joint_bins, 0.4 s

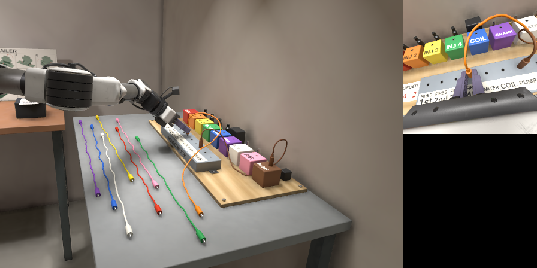R joints 26 92 -101 107 -142 59 78, 829 277 76, 71 29 -64, 38 -93 0, 12. Torso joints 625. Base. Camera 839 -816 443, 4 94 -33, 100 -2 6

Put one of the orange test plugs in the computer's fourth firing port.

127 121 124 125 120 126 130 0 128 128 128 128
